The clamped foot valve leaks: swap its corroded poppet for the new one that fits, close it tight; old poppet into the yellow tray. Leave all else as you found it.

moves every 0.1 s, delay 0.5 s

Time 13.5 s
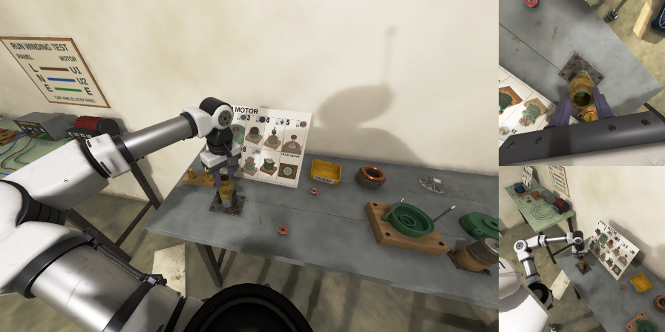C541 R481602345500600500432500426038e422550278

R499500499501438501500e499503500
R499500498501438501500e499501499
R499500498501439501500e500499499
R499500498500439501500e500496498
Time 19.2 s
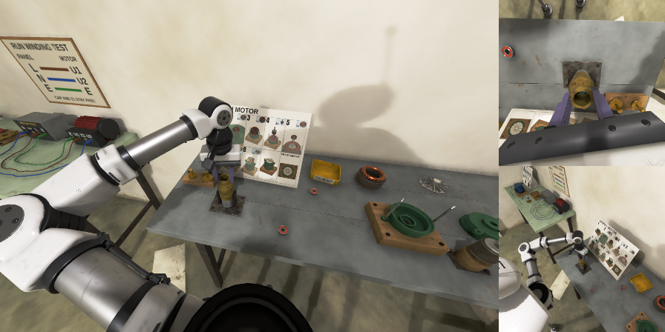C541 R481601345500600500400500497038e420560281

R499500499501439500500e500498498
R499500499501438500500e500501500
R499500499501438500500e499503500
R499500499501439500500e499502499
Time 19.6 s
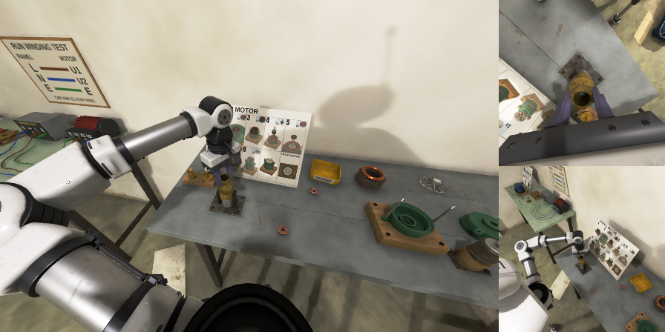C541 R481601345500600500440500420038e421552278

R499500499501439501500e500500499
R499500498501438501500e501497498
R500500498501438501500e499502500
R500500498500439501500e500498499
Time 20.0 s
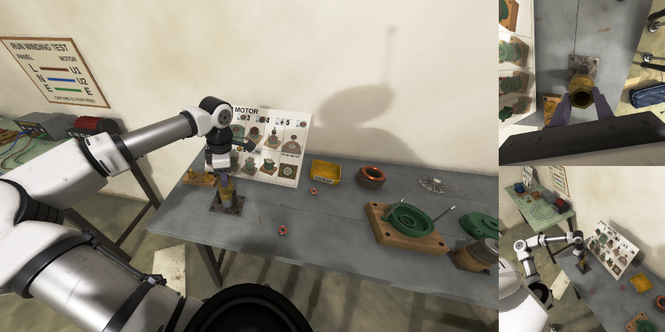C541 R481601345500600500525500403038e422549278

R500500498500439501500e500500500
R500500498500439501500e500498499
R500500498500439501500e499502500
R500500498500439501500e501497499
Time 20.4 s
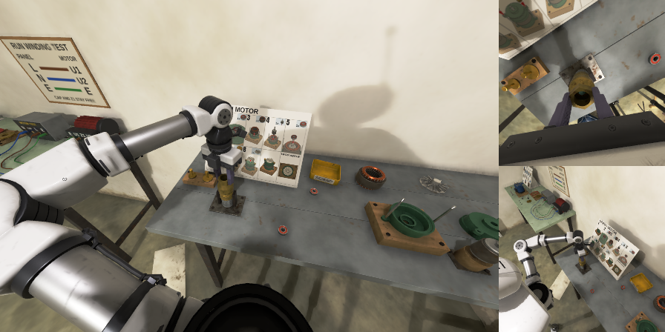C541 R481601345500600500591500459038e422549277

R500500498500439501500e500500500
R501500498500439501500e499501500
R501500498500439501500e499501500
R501500498500439501500
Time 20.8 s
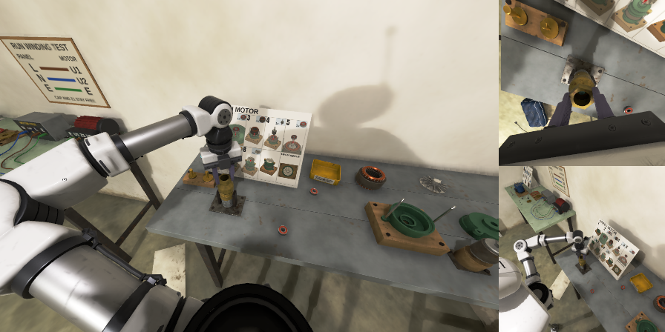C541 R481601345500600500589500545038e422549277

R501500499500443501513
R501500499500463501500
hold
R500500499500498500500
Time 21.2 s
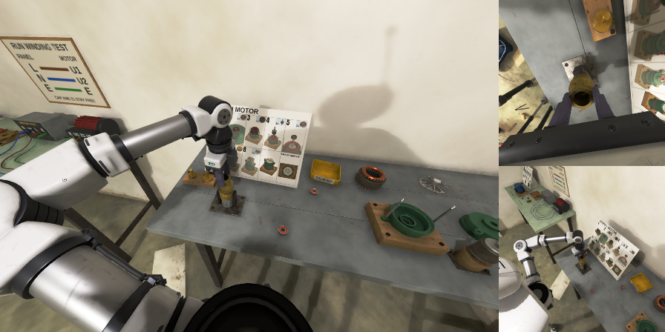C541 R481601345500600500521500598038e422549277

R499500500500504500500
R500500500500524500500e495513504
R501500500500546500500
R500500500500558500500
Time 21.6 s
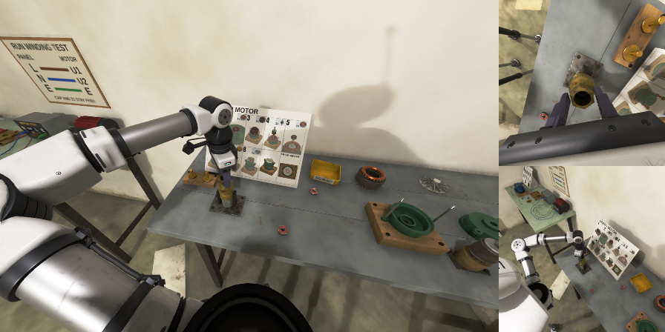C541 R481601345500600500458500591046e424544276

R500500500500560500500e494525508
R500500500500560500500
R500501501500559500500
R500500500500559500500e499509504
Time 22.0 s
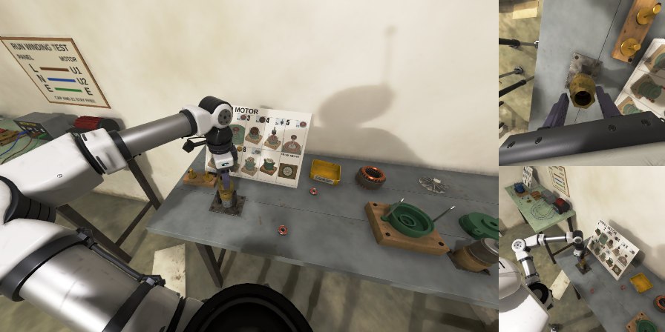C541 R481601345500600500478500597051e423545276

R500500500500560501500e500504503
R500500500500560501500e501497500
R500500500499560500500e500500500
R500500500499560500500e500500500
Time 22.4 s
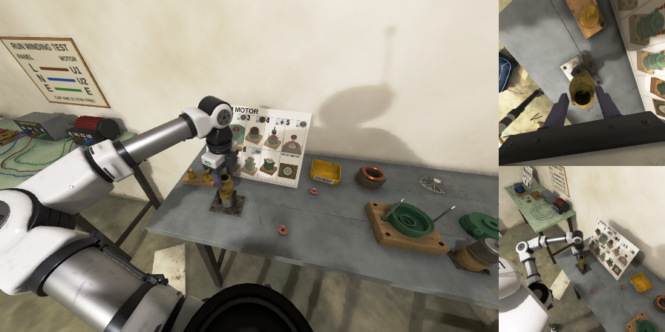C541 R481601345500600500560500580051e420556279

R500500500499560500500e500500500
R500500500500559500500e499505501
R500500500500559500500e500499499
R500500500499560500500e500499500
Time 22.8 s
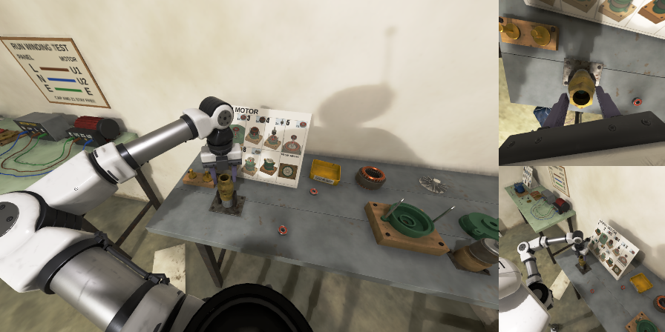C541 R481601345500600500599500516051e420558281

R500500500499560500500e501495499
R500500500499560500500
R500500500500560500500e500499499
R500500500500560500500e500501500
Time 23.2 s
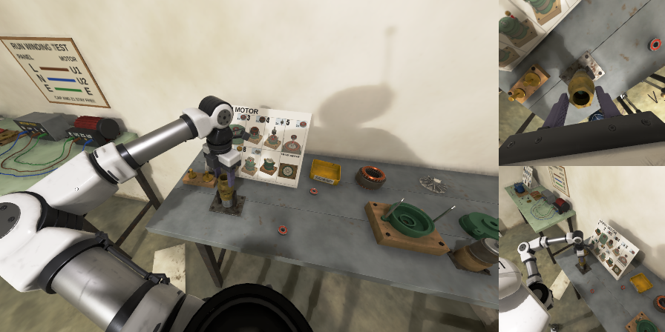C541 R481601345500600500569500427051e420559281

R500500500500559500500e500499499
R500500500499559500500e500501501
R500500500499560500500e501497500
R500500500499560500500e500499500
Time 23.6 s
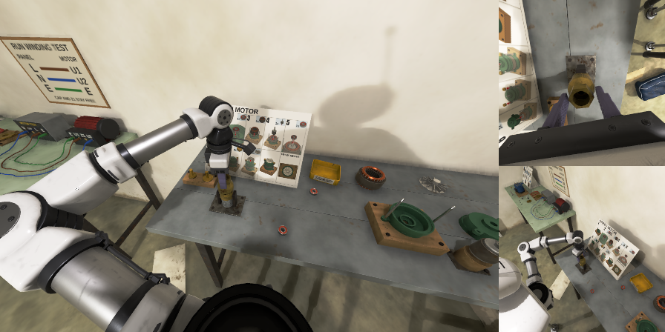C541 R481601345500600500488500401051e420559281

R500500500500556500460
R500500500500536500460
R500500500500514500460
R500500500500502500460
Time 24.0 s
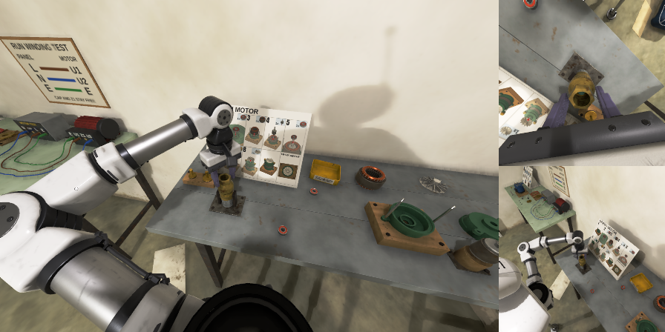C541 R481601345500600500416500445051e420559281

R501500500500499500461
hold
hold
hold
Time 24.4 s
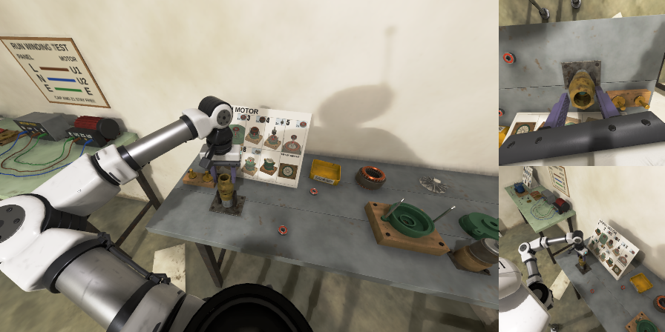C541 R481601345500600500400500507041e420561281

R500500500500483500500
R500500500500465500500
R500500500500451500500e503479493
R500500500500443500500
R500500500501439500500
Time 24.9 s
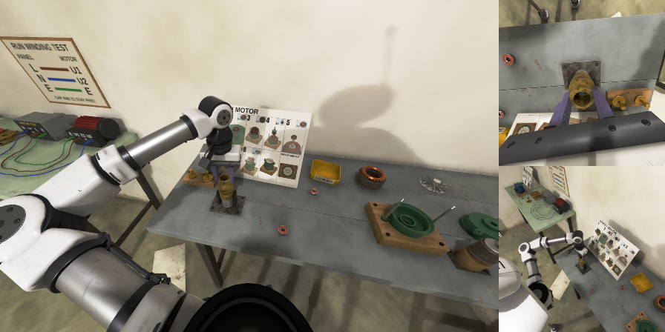C541 R481601345500600500400500507038e420561282

R500500500501439500500
R499500500501439500500e502492496
R499500499501439501500e499503500
R499500499501439501500e499502500
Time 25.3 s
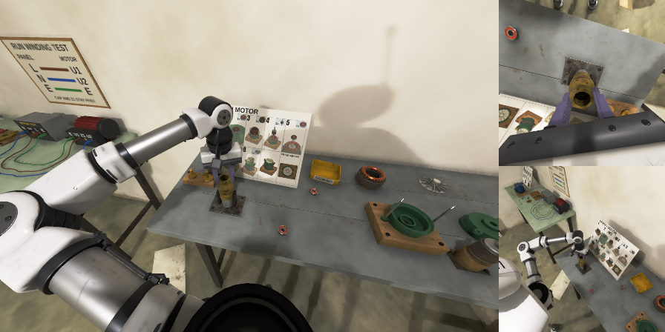C541 R481601345500600500407500464038e420556280

R499500499501438501500e500499499
R499500499501438500500e501497498
R499500498501439500500e499503499
R499500498501439501500e500498498
